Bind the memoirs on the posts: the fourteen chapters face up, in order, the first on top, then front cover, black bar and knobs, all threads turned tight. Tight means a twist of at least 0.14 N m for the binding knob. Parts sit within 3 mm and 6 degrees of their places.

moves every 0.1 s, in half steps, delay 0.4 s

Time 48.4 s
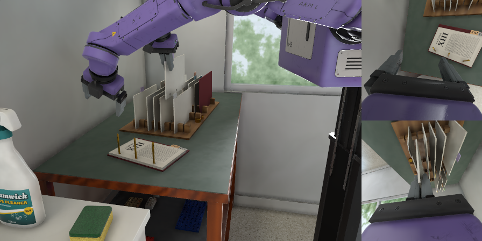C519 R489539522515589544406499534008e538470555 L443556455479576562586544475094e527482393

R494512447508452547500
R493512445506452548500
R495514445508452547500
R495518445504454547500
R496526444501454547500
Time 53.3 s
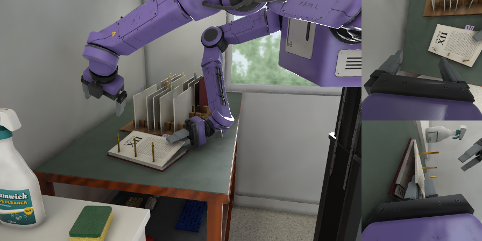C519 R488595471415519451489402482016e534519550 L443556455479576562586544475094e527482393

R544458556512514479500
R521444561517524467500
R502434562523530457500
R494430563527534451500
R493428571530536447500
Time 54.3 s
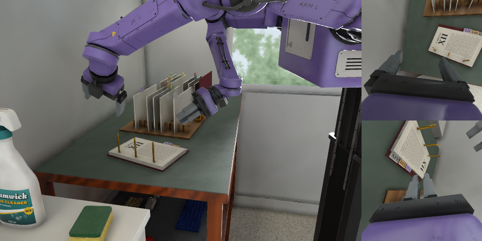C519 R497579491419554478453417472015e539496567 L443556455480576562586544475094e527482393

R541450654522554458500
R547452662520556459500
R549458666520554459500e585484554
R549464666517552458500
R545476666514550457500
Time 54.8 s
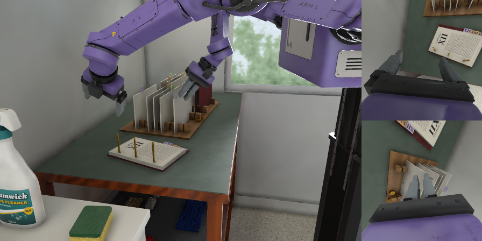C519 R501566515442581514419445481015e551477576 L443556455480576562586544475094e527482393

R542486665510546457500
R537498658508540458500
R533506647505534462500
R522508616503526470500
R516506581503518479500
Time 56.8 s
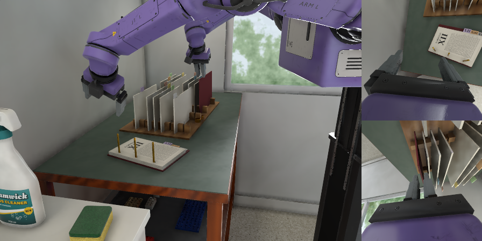C519 R524560579516588544406500534015e581478594 L443555455479576562586544475094e527482393

hold
hold
R500500500498500501485
hold
hold
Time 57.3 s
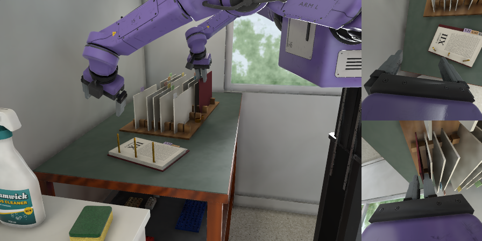C519 R525565579516588544406500534015e580480594 L443555455479576562586544475094e527482393

R500500500500500500500
R500500500500500500512
hold
hold
hold
R500496500
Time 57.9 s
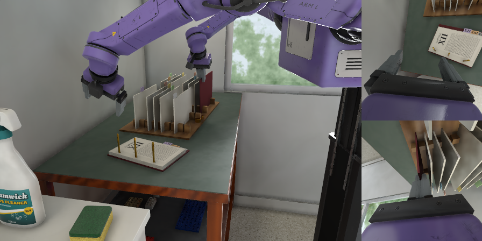C519 R525565579516588544406500534004e581480594 L443555455479576562586544475094e527482393

R500484500
R498470501
R484462504
R469468509
R463500512
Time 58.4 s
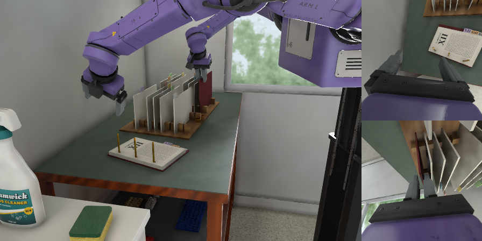C519 R525565580516588544406500534016e581480594 L443556455479576562586544475094e527482393

R469538513
R482570513
R495592512
R494504505500500500500 B500500500
hold
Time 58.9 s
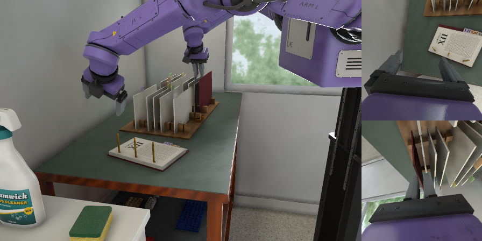C519 R521559581516588544406500534016e579477593 L443555455479576562586544475094e527482393

hold
hold
hold
R496494502500500504500
R495486503498500505500
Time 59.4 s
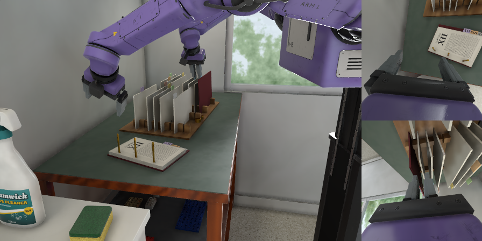C519 R519561581518588544406502535018e576476592 L443556455479576562586544475094e527482393

R496486500
hold
hold
hold
R500500500
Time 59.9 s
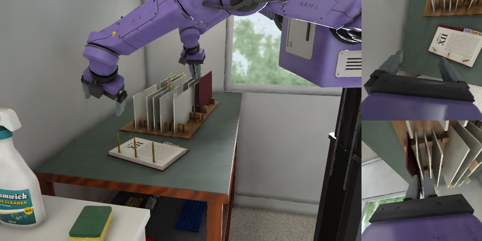C519 R518560582516588544406500535016e577476592 L443556456480576562586544475094e527482393

hold
hold
R499506503
R499512503
R497522504
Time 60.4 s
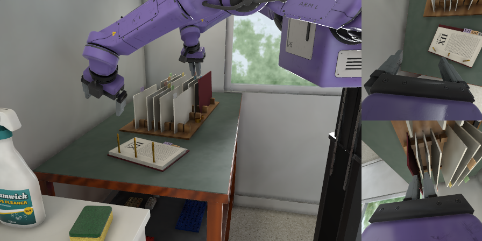C519 R518559581515589544406499535016e578476592 L443555456480576562586544475094e527482393

R497528504
R497528504
R501524502
R504514500
R506506499
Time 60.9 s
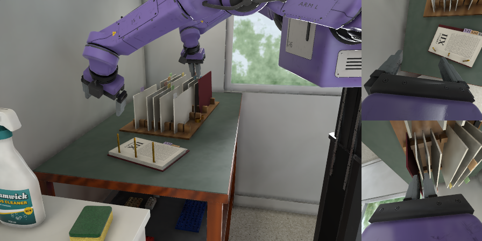C519 R518560582515589544406499535016e577477592 L443555456480576562586544475094e527482393

R510500497
R512500496
R511500495
R511500495
hold
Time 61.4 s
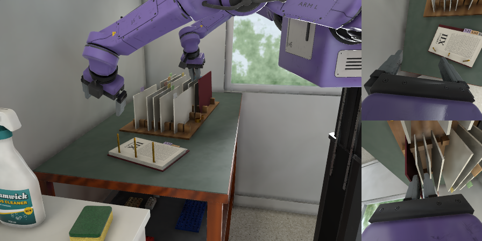C519 R518565582515589544406499535016e576478592 L443556456480576562586544475094e527482393

R502500499
R493500504
R487500504
R487500504
hold
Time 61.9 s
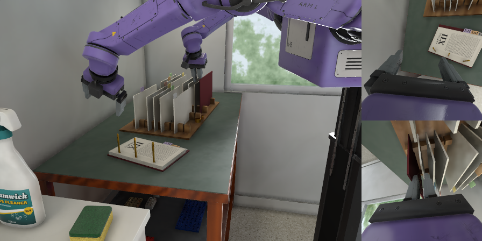C519 R520565582515589544406499534016e578479593 L443556456480576562586544475094e527482393

hold
R500498500
hold
hold
R500500500
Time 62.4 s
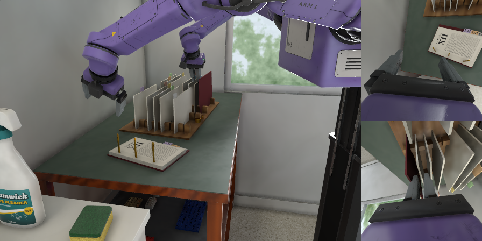C519 R518565582515589544406499535016e576478592 L443556456480576562586544475094e527482393

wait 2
R504500498
R506500499
R510500497
R512500496
R514498493
R514498493502500499500
R512498496
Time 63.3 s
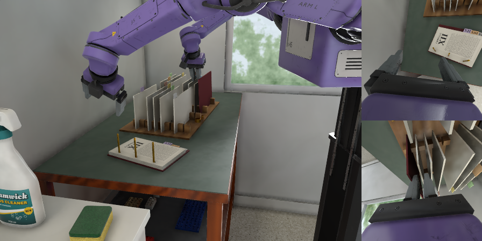C519 R518565582515589544406499535016e577478593 L443556456480576562586544475094e527482393

R508500498
hold
hold
R495500503
R488500504
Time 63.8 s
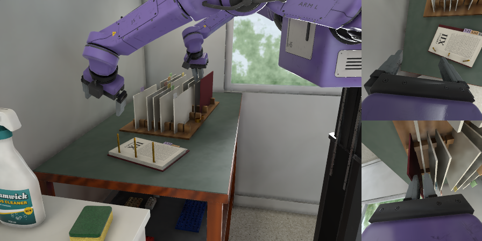C519 R521565581515588544406499534016e578479593 L443556456480576562586544475094e527482393

R484500504
R484500504
R488500504
hold
R498500501
hold
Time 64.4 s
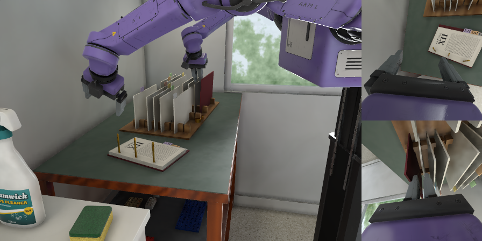C519 R520565582516588544406499535016e577478593 L443555456480576562586544475094e527482393

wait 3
R501510502
R502524504
R502544504
R503554505
R502550504
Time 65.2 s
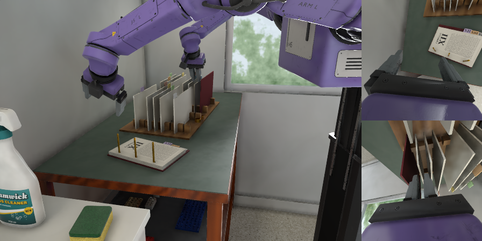C519 R518565582516588544406499535016e576478592 L443556456480576562586544475094e527482393

R501536502
R500518500
R502506499500500500485
hold
R500500500
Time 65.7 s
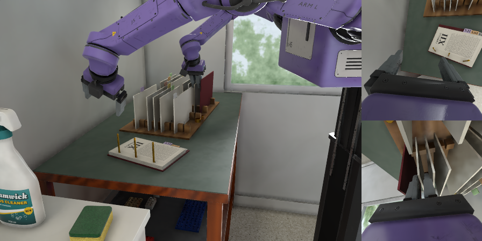C519 R519574583516588544406499535016e573481592 L443556456480576562586544475094e527482393

hold
R500498500
R499480498
R499456498
R497414495
R498382492e538468505
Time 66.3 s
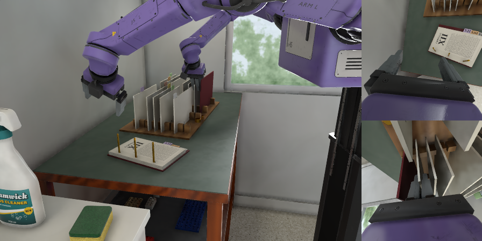C519 R519576583516588544406499535008e572481592 L443556456480576562586544475094e527482393

R498358487e541458502
R498352487
R497354486500500500500
R491362478501496502500
R479390454504488512500
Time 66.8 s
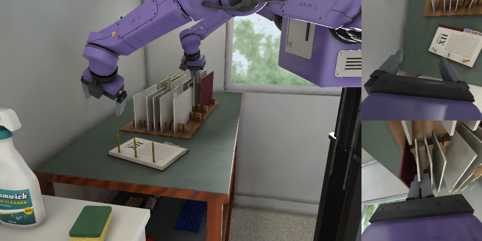C519 R518564582515588544406499534008e577478592 L443556456480576562586544475094e527482393

R464422428508478521500
R449460398511466530500
R436486376512458538500
R428504360512452546500
R426510351511450548500
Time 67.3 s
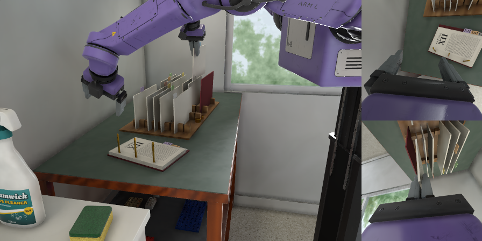C519 R516534578512589545405497532008e583467590 L443556456480576562586544475094e527482393

R427512349508450547500
R432514351508450547500
R438524354503450546500e420498444
R448532360495450545500
R459546368487452545500
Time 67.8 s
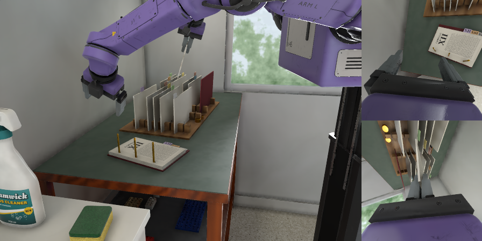C519 R503529552473582551405468501008e573460583 L443556456480576562586544475094e527482393

R469556375480452541500
R481568382473452540500
R493576387467452537500
R500584393463450534500e445588489
R505588394461450533500e447602493
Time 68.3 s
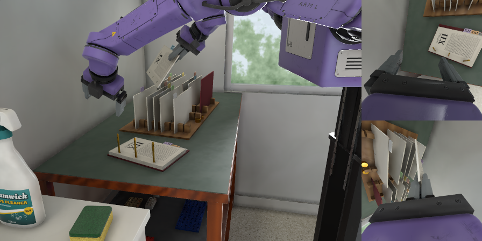C519 R490535521432565534427439470008e556459571 L443556455480576562586544475094e527482393

R507588398461450533500
R511588401461452533500
R512580407463454529500
R513570420469460527500
R513552440477470521500
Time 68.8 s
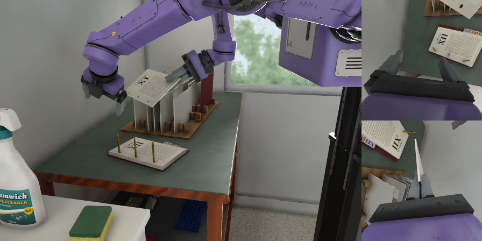C519 R488551496411545492460415467008e543474566 L443555455479576562586544475094e527482393

R512536461484480513500
R506520481492490506500
hold
hold
R500500500
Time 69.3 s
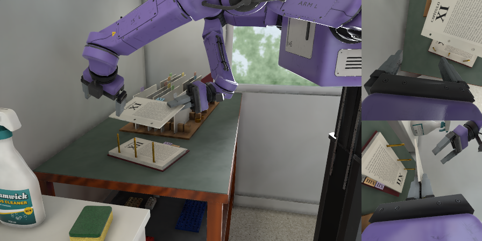C519 R489567477413519455488402482008e535497560 L443556456479576562586544475094e527482393

hold
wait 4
R497514495499500503500
R495528489497500504500
R493542486
R493546486497500504500
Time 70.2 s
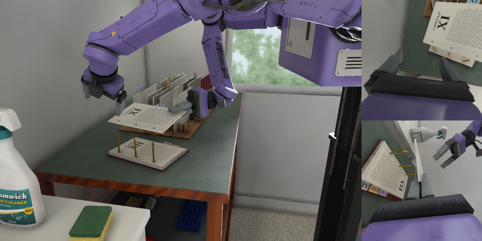C519 R490570475414515451491402485008e534500559 L443556456480576562586544475094e527482393

R496542491
R500538496
R502540499502500499500
R502548499
R500558500505500497500
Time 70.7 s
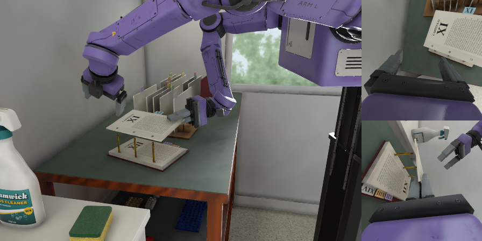C519 R489577472414513451493401487008e533506555 L443556456480576562586544475094e527482393

R499564498505500497500
R499554498505500497500
R500540500504500498500
R500522500
hold
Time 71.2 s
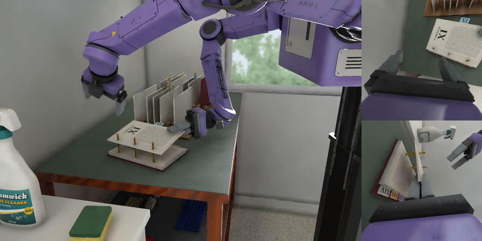C519 R489587472414514451492401485008e533513551 L443556456480576562586544475094e527482393

hold
hold
R502498499500500500510
R502498499500500500507
hold
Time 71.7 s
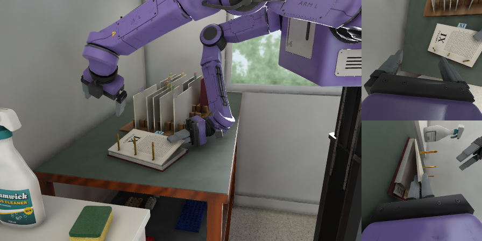C519 R489595472414516451491402483008e533517547 L443556456480576562586544475094e527482393

hold
R503500501
R513498509
R529492519e508498525
R547484532503502496500
R556472546505508493500
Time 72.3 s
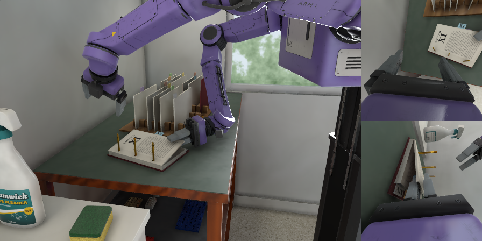C519 R489594472414516451491402483015e533517547 L443556456480576562586544475094e527482393

R545456554509518487500
R525438559514528479500
R503424559521538470500
R491414563524546463500
R486410565525548461500
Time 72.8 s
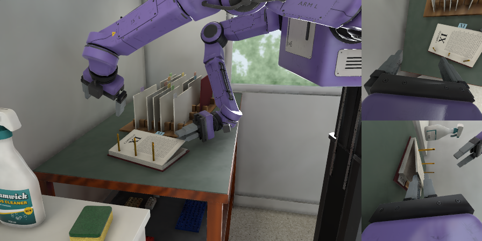C519 R497591478413520454487403482015e534515553 L443556456480576562586544475094e527482393

R487410572525548461500
R487416582524546459500e533414539
R487426596522544458500e546426551
R486438612516542456500e561444564
R486446623512540456500e571456572
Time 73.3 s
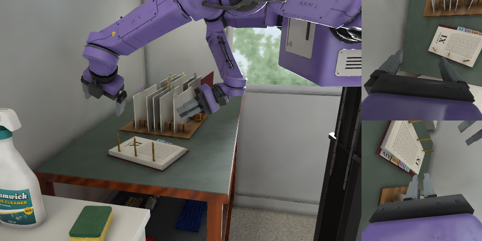C519 R497574492412546486458413475015e536497563 L443556455480576562586544475094e527482393

R486456637507538456500e581472573
R484464647503538456500e583486568
R485468653501536457500e581494560
R485472657501536457500e571496547
R483476658503536456500e552496532
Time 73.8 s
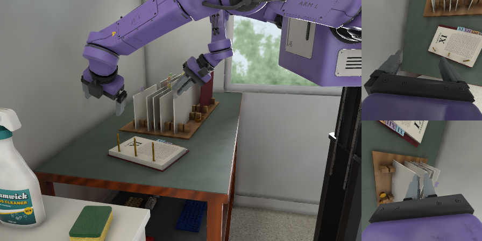C519 R494560514432571519427434483015e547482575 L443556456480576562586544475094e527482393

R479482656503536456500
R474492654504534458500
R469500652505532460500
R464510652506530463500
R460518648509530464500
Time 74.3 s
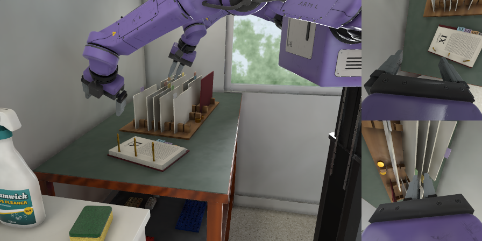C519 R491553548465587534408462504015e564480587 L443555456479576562586544475094e527482393

R461524636509526469500
R462522617509522473500
R471518586506516481500
R479510557505512488500
R490504530
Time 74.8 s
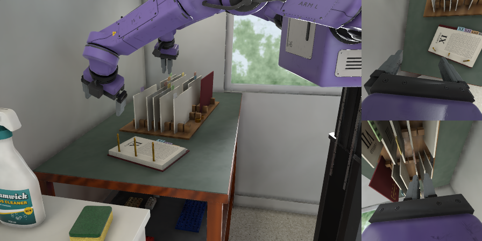C519 R484555580501591541404489525015e560479585 L443555456479576562586544475094e527482393

R496500513
hold
hold
R500500500500500500500
R500504500
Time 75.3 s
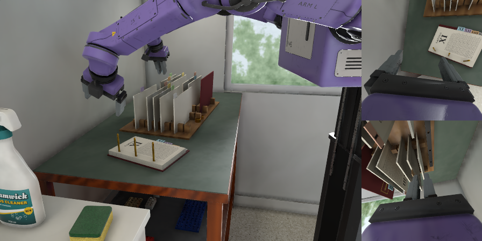C519 R479558596516588544406500535015e549482577 L443556456480576562586544475094e527482393

R501520502
R502542504
R504570507
R503586510
R502580508
R501560506
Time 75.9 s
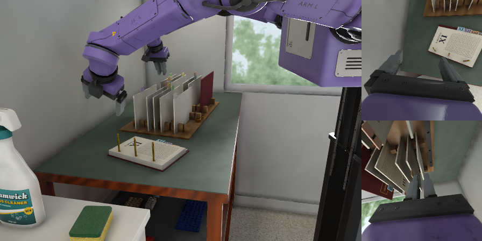C519 R479559596516588544406500535015e549483577 L443556456480576562586544475094e527482393

R501532502
R503512501500500500485
hold
hold
hold
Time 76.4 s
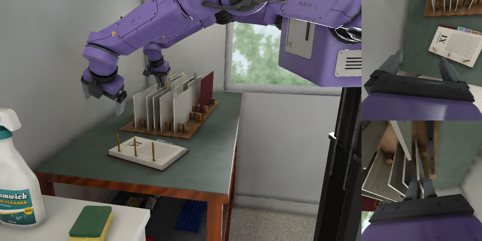C519 R479576598516588544406500535015e546491576 L443556456480576562586544475094e527482393

R500496500
R499480498
R498456496
R497416495
R498380492
R498358492e524438508
R500350491
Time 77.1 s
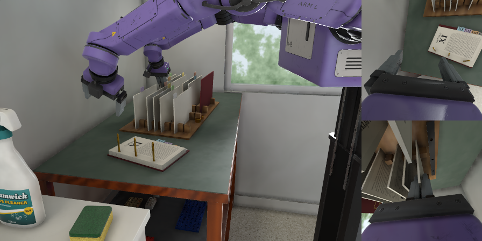C519 R479576598516588544406500535008e546491575 L443556456480576562586544475094e527482393

R499354489500498500500
R497360481502496504500
R496388462504490512500
R497420436504484522500
R497462405505474533500
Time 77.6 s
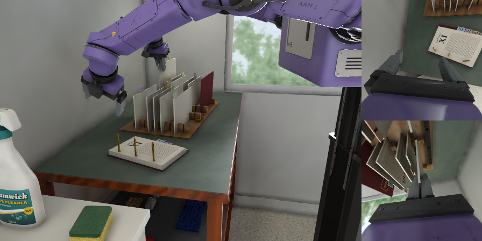C519 R479552596516589544406500535008e551480577 L443556456480576562586544475094e527482393

R498492380506468544500
R499512364505462551500
R497518356505460555500
R497518352505458555500e518524522
R499518351504460554500
